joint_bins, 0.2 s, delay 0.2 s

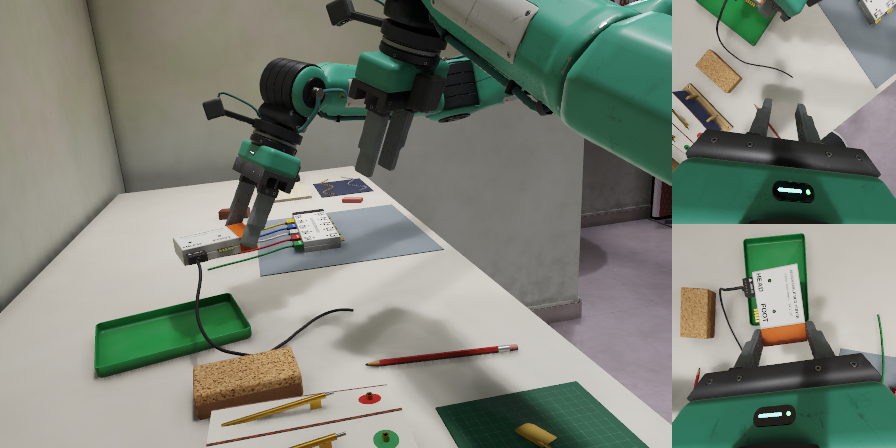R joints 76 32 -72 77 -116 71 20, 796 -180 923, 45 14 -88, 38 -92 5, 59. L joints 77 11 -63 94 -116 96 27, 618 -68 1020, 29 -25 -92, -72 -70 -3, 34. Torso joints 587. Camera 717 544 1130, -7 -96 -28, -99 10 -9

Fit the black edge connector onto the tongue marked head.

125 112 127 102 123 120 136 115 128 128 128 128 129 128 128 79 128
